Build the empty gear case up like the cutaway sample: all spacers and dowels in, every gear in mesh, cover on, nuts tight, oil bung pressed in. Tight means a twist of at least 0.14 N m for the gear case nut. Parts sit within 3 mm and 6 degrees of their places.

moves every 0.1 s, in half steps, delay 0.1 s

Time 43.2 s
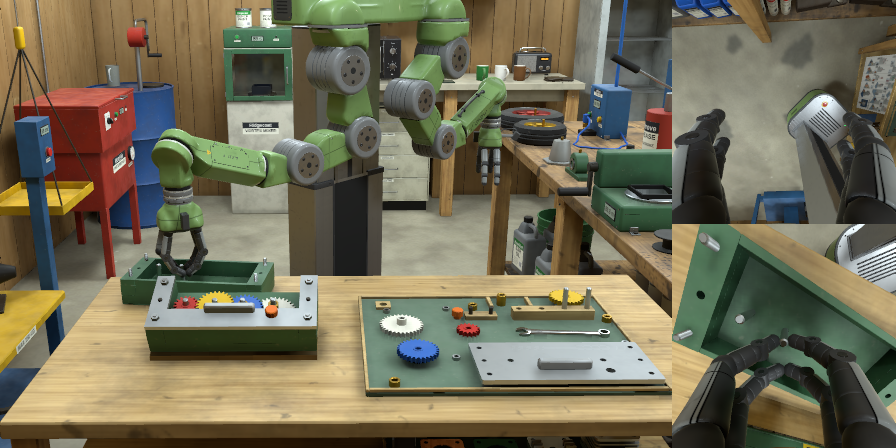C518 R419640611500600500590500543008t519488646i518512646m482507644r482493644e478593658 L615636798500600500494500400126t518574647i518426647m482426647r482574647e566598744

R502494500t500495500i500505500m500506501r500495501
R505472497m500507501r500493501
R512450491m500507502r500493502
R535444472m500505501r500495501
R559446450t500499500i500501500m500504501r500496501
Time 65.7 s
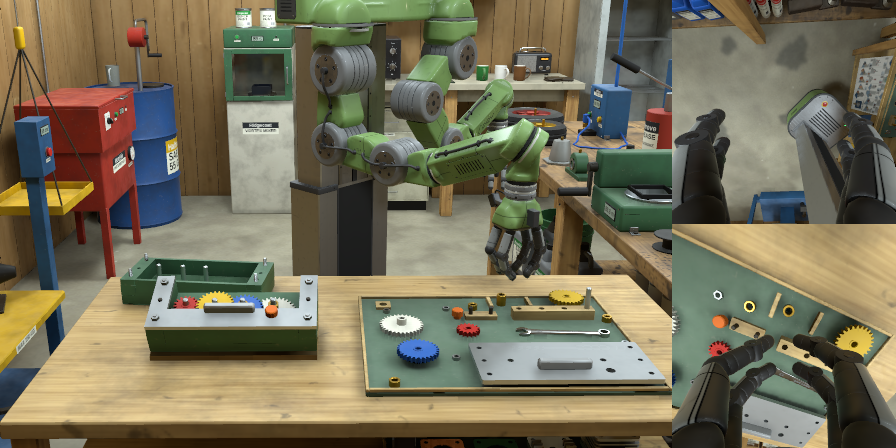C518 R588631588500600500590500543020t519482646i518518646m482517646r482483646e533588638 L617636786500600500495500400126t518574647i518426647m482426647r482574647e569598732

E431518
E399527
E377533
E368535
E375533
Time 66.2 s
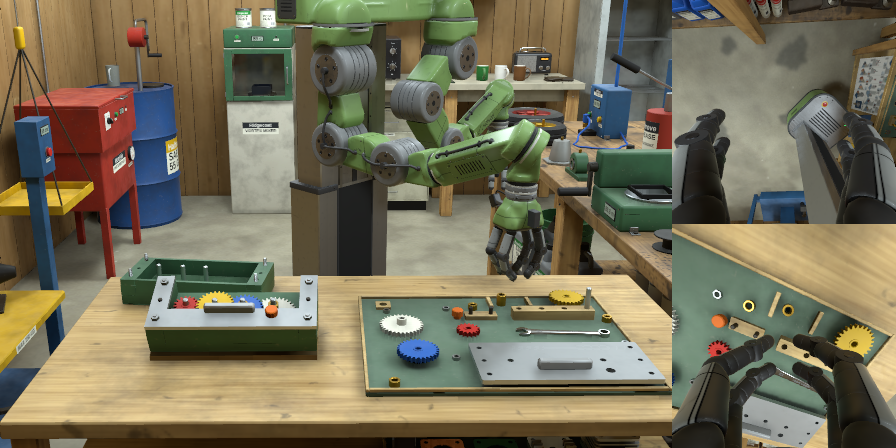C518 R588631588499600500590500543020t519482646i518518646m482517646r482483646e533588638 L617636786500600500494500400126t518574647i518426647m482426647r482574647e569598732

E397527
E431518
hold
hold
hold
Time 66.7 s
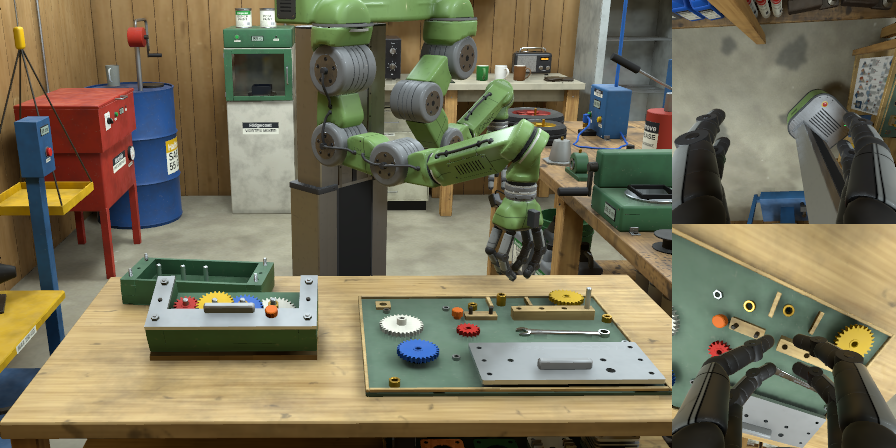C518 R588631588500600500590500543020t519482646i518518646m482517646r482483646e533588638 L617636786500600500494500400126t518574647i518426647m482426647r482574647e569598732

hold
hold
hold
R502498500
R527494493
R554490484
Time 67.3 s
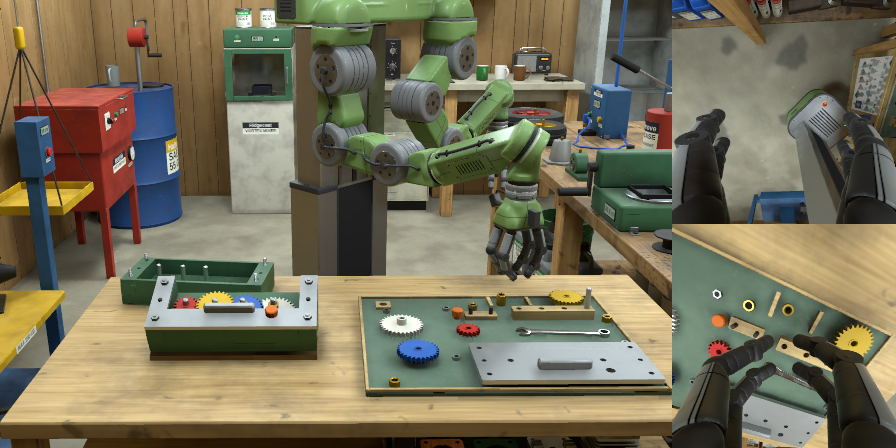C518 R591631587500600500590500543020t519482646i518518646m482517646r482483646e536587636 L617636786500600500494500400126t518574647i518426647m482426647r482574647e569598732

R579488475
R596488470
R602492471
R600496471
R581498477
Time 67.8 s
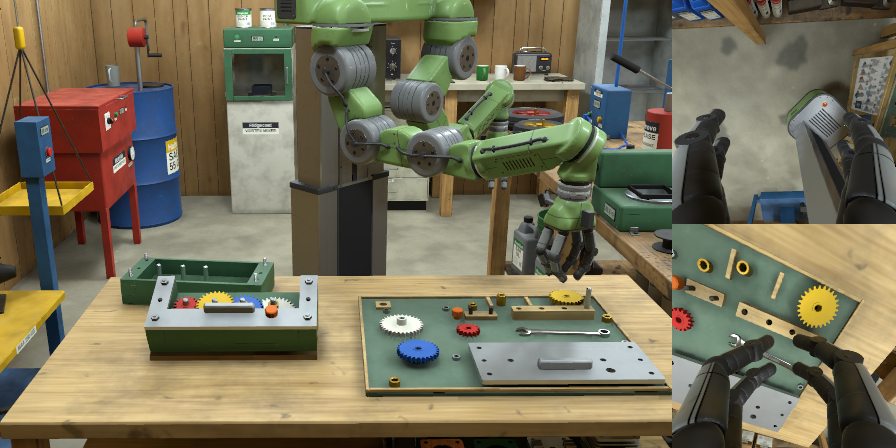C518 R613629580498600501590501544020t519482646i518518646m482517646r482483646e552580627 L618636786500600500494500400126t518574647i518426647m482426647r482574647e569598732

R558498483497500494500
R531498492
hold
hold
hold
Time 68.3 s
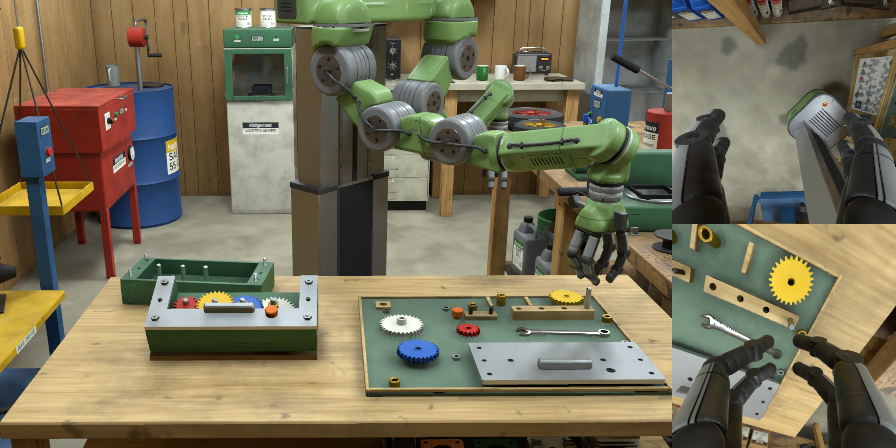C518 R624629577500600500590500544020t519482646i518518646m482517646r482483646e562573622 L617636786500600500495500400126t518574647i518426647m482426647r482574647e569598732

R503516508
R509532517
R507538515
R501534508t500501500i500498500m500498500r500502500
R499526504t500504500i500495500m500496500r500504500
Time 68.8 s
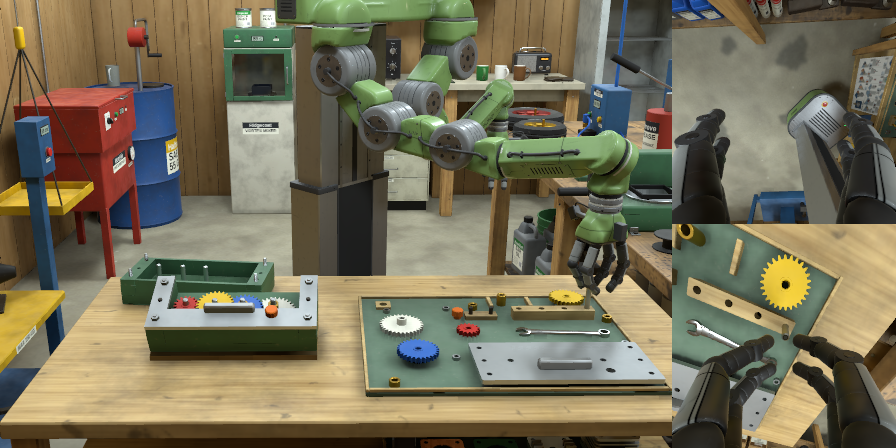C518 R626637579500600500590500544019t519482646i518518646m482517646r482483646e563576623 L618636786500600500494500400126t518574647i518426647m482426647r482574647e569598732

R498518500
R498508500t500504500i500495500m500496500r500504500
Rt500504500i500496500m500496500r500504500
Rm500496500
Rt500502499i500495498m500496498r500504498
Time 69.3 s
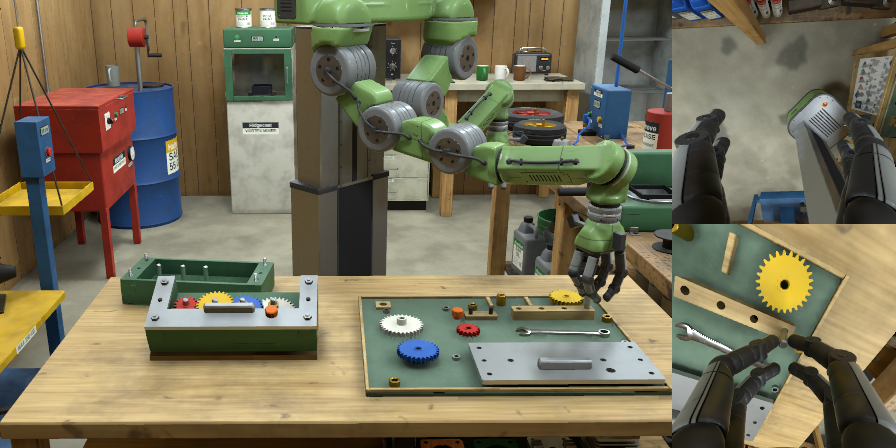C518 R626639579500600500590500543008t519488646i518512647m482512646r482488646e563577623 L617636786500600500495500400126t518574647i518426647m482426647r482574647e569598732

Rt500506497i500488494m500490495r500510495
R496496501t500511495i500481491m500484492r500516492
R496488501t500512495
R498478500m500487494r500513494
R498474500t500512494
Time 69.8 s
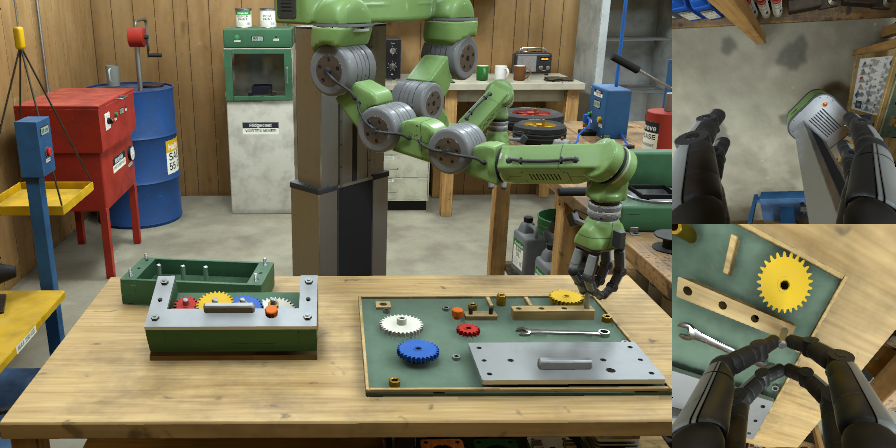C518 R626638579500600500590500543005t519489646i518509645m482505643r482494643e563577624 L617636786500600500494500400126t518574647i518426647m482426647r482574647e569598732

R498472500
R496468501
R498466502
R496478501
hold
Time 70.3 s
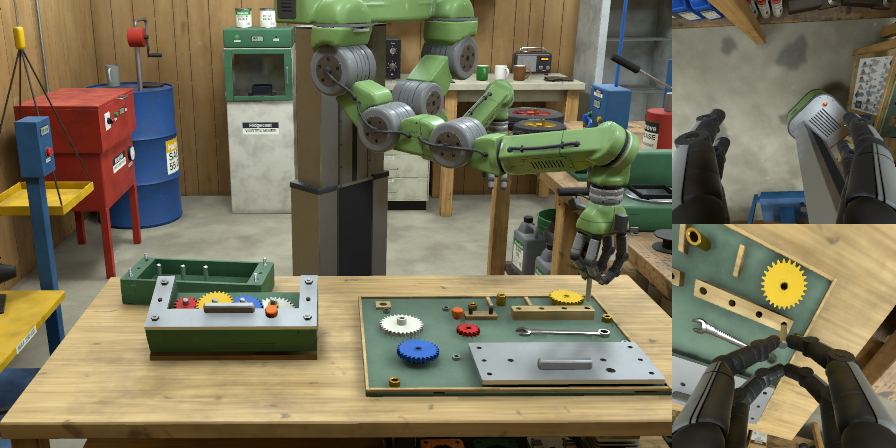C518 R626630579500600500590500543004t519489645i518509646m482505644r482494643e563574623 L617636786500600500494500400126t518574647i518426647m482426647r482574647e569598732

hold
hold
R498498502
B497498500
B492494500
B485490500
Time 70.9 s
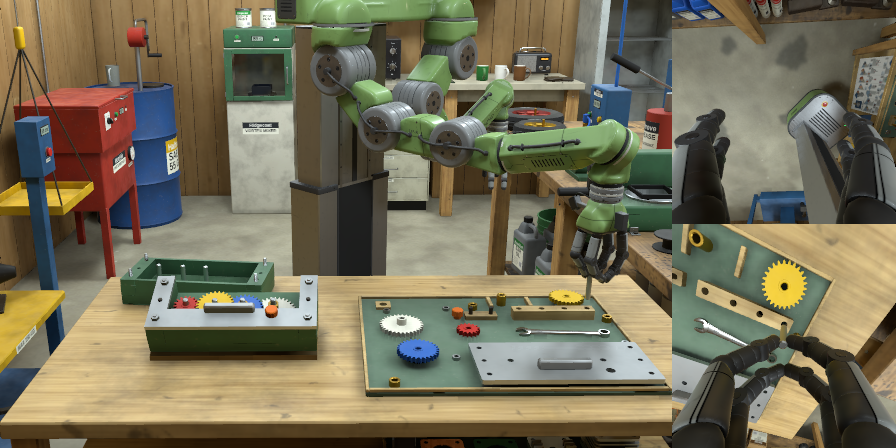C518 R626630579500600500590500543004t519489645i518509646m482505644r482494643e561574624 L617636786499600500494500400126t518574647i518426647m482426647r482574647e567598732

B479485500
B473481500
B467477500
B462474500
B458471500
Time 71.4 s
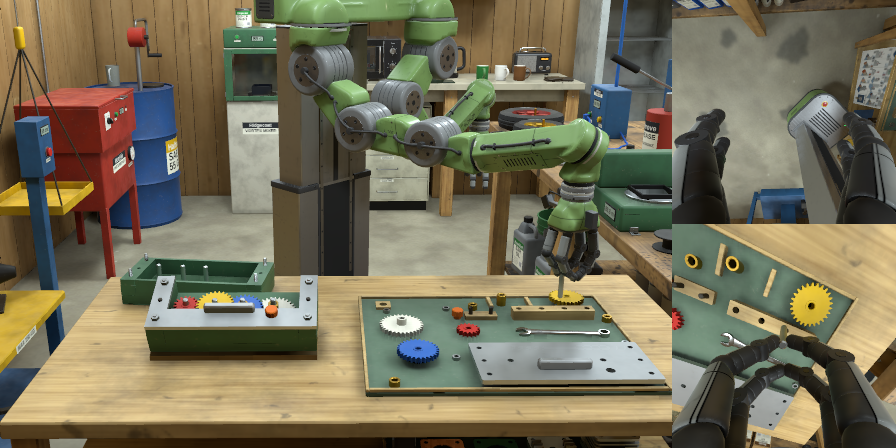C518 R608630582500600500590500543004t519489645i518509646m482505644r482494643e542574627 L599636789500600500494500400126t518574647i518426647m482426647r482574647e548598736

B454468500
B450466499
B447464499
B445462500
B443460500
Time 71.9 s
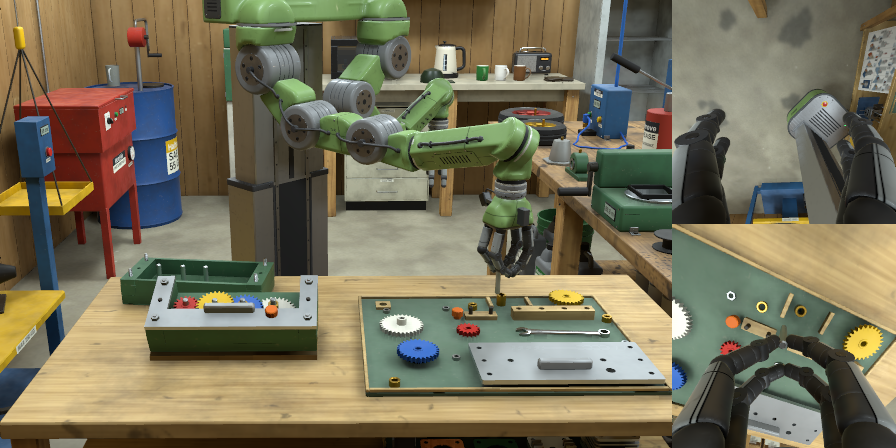C518 R576630587500600500590500543004t519489645i518509646m482505644r482494643e508574632 L567636795500600500494500400126t518574647i518426647m482426647r482574647e514598741

B442460500
B442460500
B442460500
B443460500
B445462500
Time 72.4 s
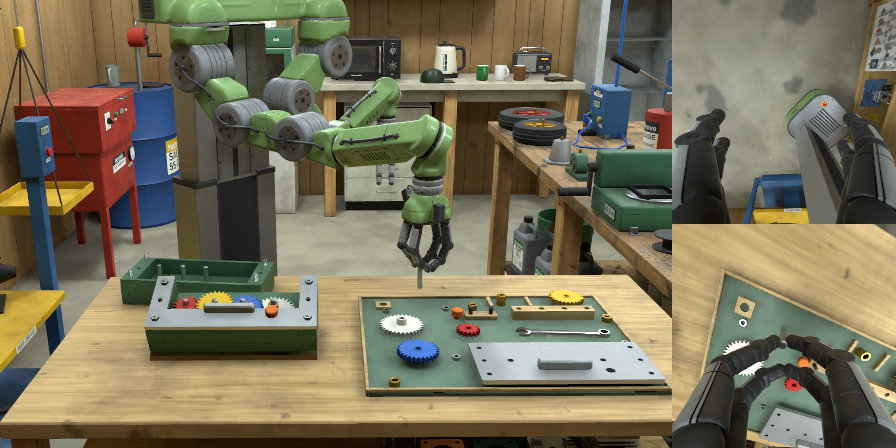C518 R541630593500600500590500543004t519489645i518509646m482505644r482494643e478574637 L532636800500600500494500400126t518574647i518426647m482426647r482574647e484598746

B448464500
B451466499
B455468499
B458471500
B463474500
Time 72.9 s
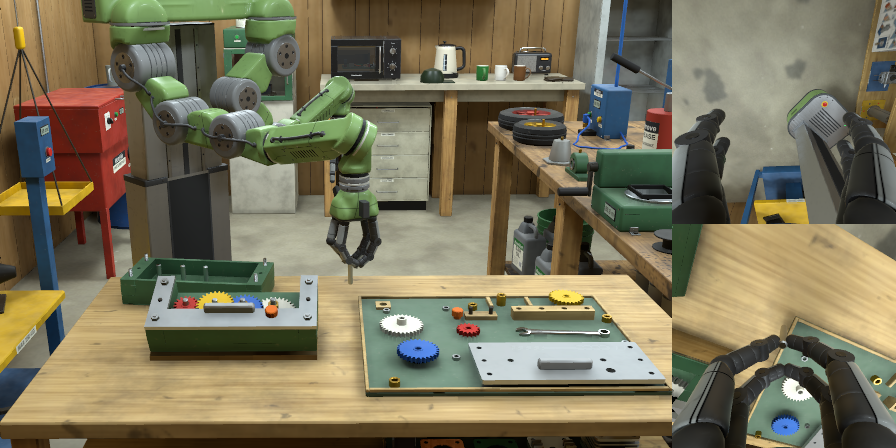C518 R504630599500600500590500543004t519489645i518509646m482505644r482494643e439574644 L496636806500600500494500400126t518574647i518426647m482426647r482574647e444598753

B468478500
B474482500
B480486500
B486490500
B492494500
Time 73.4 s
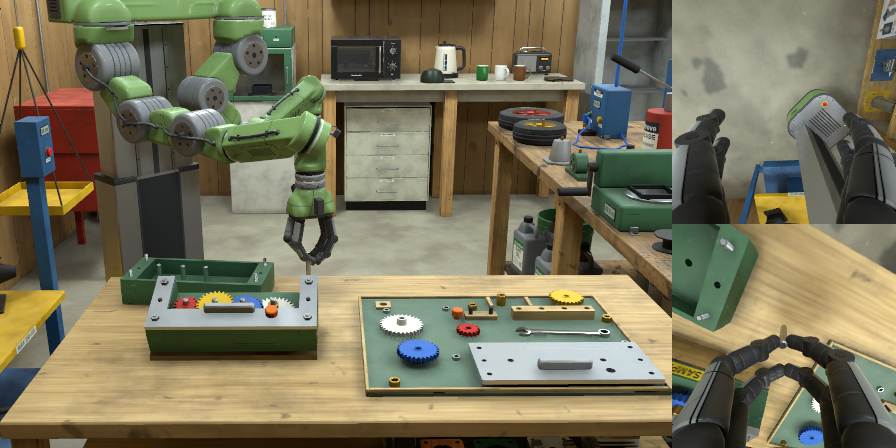C518 R487629602501600500590500543004t519489645i518509646m482505644r482494643e424574646 L478636809500600500494500400126t518574647i518426647m482426647r482574647e430598755

hold
hold
hold
hold
hold
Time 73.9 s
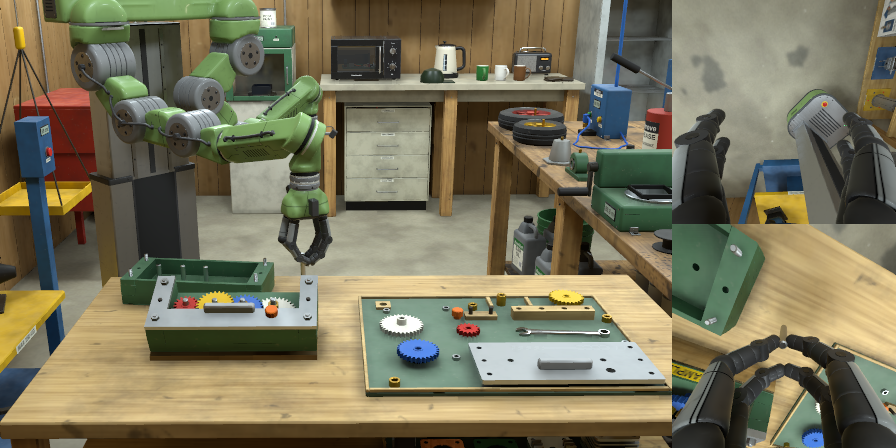C518 R485630602500600500590500543004t519489645i518509646m482505644r482494643e422574646 L477636809500600500494500400126t518574647i518426647m482426647r482574647e428598755

hold
hold
hold
hold
E505499
